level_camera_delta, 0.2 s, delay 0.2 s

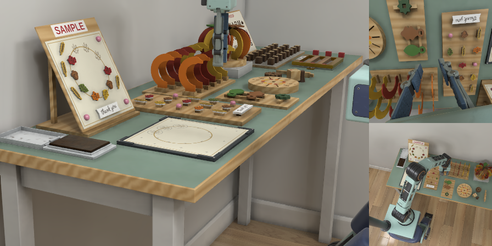R 97 278 1560, 0 100 1, -25 1 -97, 44. Base. Camera 401, 0 28 96, 100 -2 0

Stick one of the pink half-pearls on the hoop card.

R420531459499519500500 B500500500
